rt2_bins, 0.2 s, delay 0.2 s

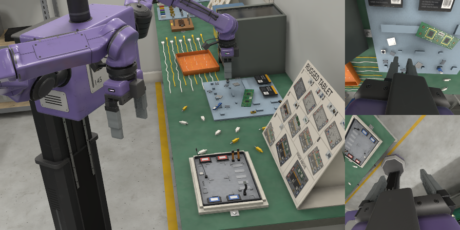R 370 -248 333, 0 0 -100, 0 -100 0, 94. L 226 634 78, 0 -1 -100, 43 -90 1, 24. Base. Camera 1003 -1065 882, -47 75 -46, 87 49 -8

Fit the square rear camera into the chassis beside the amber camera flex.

0 128 128 128 128 128 128 0 125 134 123 128 128 131 190 128 128 128
